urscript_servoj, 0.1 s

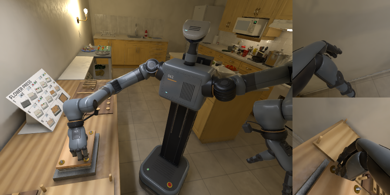R joints 41 46 -28 90 74 -71 -23, 654 -198 978, 0 0 -100, 59 81 0, 8, tips 17 33 124, 25 59 124, 6 56 125, -14 43 56. L joints 61 136 -60 130 -97 72 -99, 379 443 1116, -1 0 -100, -50 -87 1, 96, tips 17 13 122, 29 -106 123, 6 -107 125, -18 -107 121. Torso joints 693. Camera 839 223 1548, -72 -45 -53, -57 82 8
servoj([0.7214, 0.8075, -0.4874, 1.5621, 1.2843, -1.2393, -0.3939]) # right
rq_move(233) # right
set_thumb([0.017, 0.033, 0.124]) # right
set_index([0.025, 0.059, 0.124]) # right
set_middle([0.006, 0.056, 0.125]) # right
set_ring([-0.014, 0.043, 0.056]) # right
servoj([1.0638, 2.3709, -1.0521, 2.2701, -1.6946, 1.2512, -1.7274]) # left
rq_move(0) # left
set_thumb([0.017, 0.013, 0.122]) # left
set_index([0.029, -0.106, 0.123]) # left
set_middle([0.006, -0.107, 0.125]) # left
set_ring([-0.018, -0.107, 0.121]) # left
set_torso([0.693])

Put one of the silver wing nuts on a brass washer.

servoj([0.7158, 0.8047, -0.4897, 1.5588, 1.2809, -1.2322, -0.3983]) # right
rq_move(255) # right
set_thumb([0.017, 0.041, 0.122]) # right
set_index([0.025, 0.054, 0.123]) # right
set_middle([0.006, 0.052, 0.124]) # right
set_ring([-0.013, 0.043, 0.057]) # right
